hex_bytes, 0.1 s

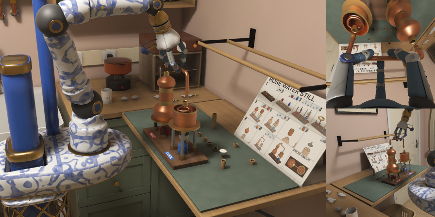R 63 358 1277, 38 90 22, 8 -27 96, 26, tips 0 -26 146, 23 14 146, -8 5 144. Base. Camera 708, 1 38 92, 100 -3 0

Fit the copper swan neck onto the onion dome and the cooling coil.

800800800800800800EBD800800800800800800800800800800800800
